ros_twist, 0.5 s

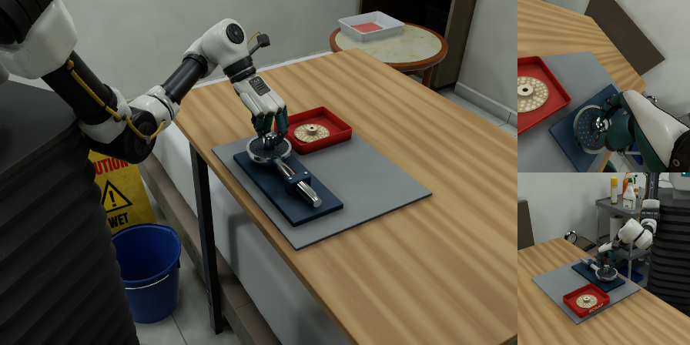R 458 -316 91, -1 0 -100, -26 -97 0, 25, tips 16 26 125, 25 66 126, 6 66 125, -10 42 56, -22 41 51. Base. Camera -399 -722 696, 72 36 -60, 44 -90 -2

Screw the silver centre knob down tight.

twist: {linear: {x: -0.001, y: 0.000, z: 0.001}, angular: {x: 0.02, y: -0.02, z: 2.13}}
gripper: {position: 0.035}
thumb: {thumb_x: -0.002, thumb_y: -0.009, thumb_z: 0.000}
index: {index_x: -0.001, index_y: 0.011, index_z: 0.000}
middle: {middle_x: 0.000, middle_y: 0.008, middle_z: 0.000}
ring: {ring_x: 0.001, ring_y: -0.005, ring_z: 0.014}
little: {little_x: 0.002, little_y: -0.004, little_z: 0.011}
cmd_vel: {linear: {x: 0.000, y: 0.000}, angular: {z: 0.000}}
